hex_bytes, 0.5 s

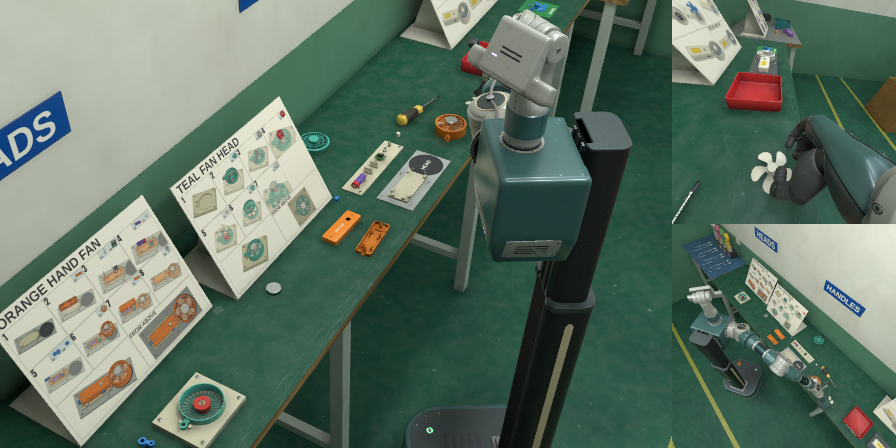R 440 1280 2065, -31 88 36, 76 1 65, 17, tips 17 24 106, 17 69 108, 6 44 74, -10 40 66, -22 39 60. Base. Camera 1337, 0 66 75, 100 0 0

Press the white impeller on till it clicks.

7DA7FE83D7EE809814D30800800800800800800800800800800800800800800800800800800
